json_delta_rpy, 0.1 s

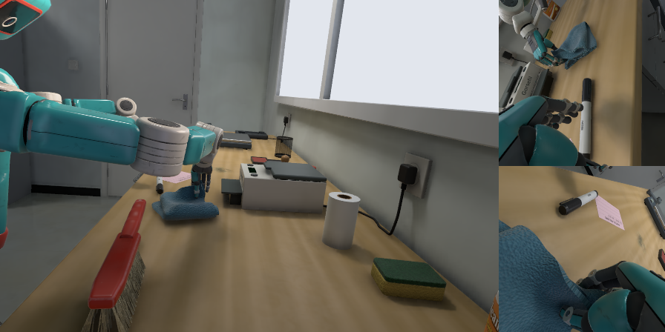R 443 -126 35, -7 -10 -99, 59 80 -12, 9, tips 10 21 82, 14 40 83, 3 40 83, -8 38 81, -18 40 72. L 440 125 63, 0 0 -100, -9 100 0, 63, tips 10 8 81, 14 -68 82, 3 -70 83, -9 -70 81, -18 -67 68. Camera -61 -677 287, 77 60 -22, 63 -77 9

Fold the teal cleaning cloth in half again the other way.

{"right": {"position": {"x": 0.4, "y": 0.9, "z": 0.3}, "grip": 0.00, "thumb": {"thumb_x": 0.2, "thumb_y": 2.6, "thumb_z": 0.2}, "index": {"index_x": 0.0, "index_y": -1.8, "index_z": 0.1}, "middle": {"middle_x": 0.0, "middle_y": -1.0, "middle_z": 0.2}, "ring": {"ring_x": 0.0, "ring_y": -1.4, "ring_z": -0.9}, "little": {"little_x": 0.4, "little_y": -1.7, "little_z": 0.1}}}
